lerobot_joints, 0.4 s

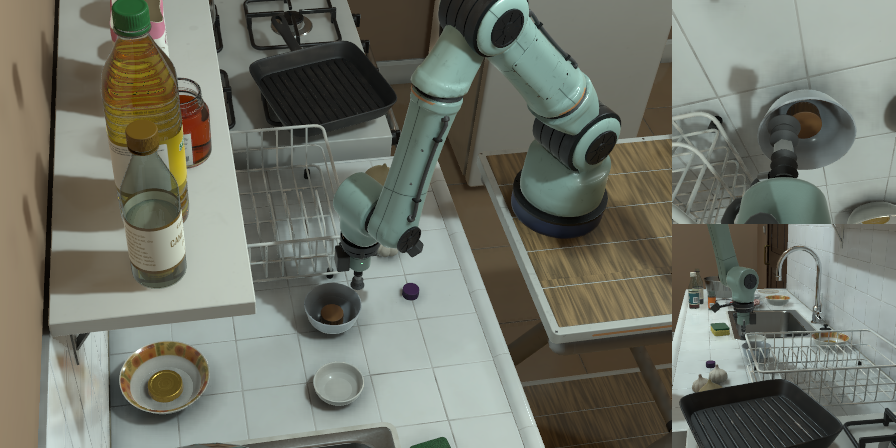R joints -23 34 3 130 -6 16 31, 660 52 939, 0 0 -100, 0 100 0, 40. Camera 947 1206 2257, -15 -70 -70, -98 17 3
{"j1.pos": -22.7, "j2.pos": 34.1, "j3.pos": 2.7, "j4.pos": 130.2, "j5.pos": -5.8, "j6.pos": 15.6, "j7.pos": 30.5, "grip.pos": 100}

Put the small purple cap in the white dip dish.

{"j1.pos": -27.0, "j2.pos": 29.8, "j3.pos": 0.6, "j4.pos": 144.1, "j5.pos": -3.1, "j6.pos": 6.0, "j7.pos": 30.7, "grip.pos": 100}
